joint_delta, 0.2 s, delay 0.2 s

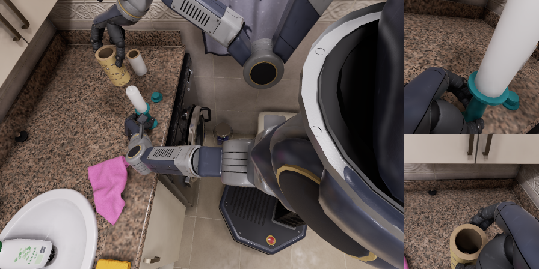R joints -39 33 32 94 -5 -77 27, 573 -23 1191, 11 49 -87, 97 -23 0, 47, tips 15 16 124, 24 77 125, 6 77 125, -10 41 57, -21 41 52. L joints -33 23 52 44 56 -45 -39, 544 -4 926, -1 -79 -61, -100 1 0, 19, tips 15 -30 124, 23 -63 125, 7 -65 125, -10 -43 56, -22 -42 51. Torso joints 833. Base. Camera 157 291 1595, 23 -39 -89, -93 -35 -9

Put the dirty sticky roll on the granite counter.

R580566510318463627508485t501518497i499491499m500491498r500502498l500500500 L500499501496501500496485t500472489i498515494m499515494r500500500l500500500
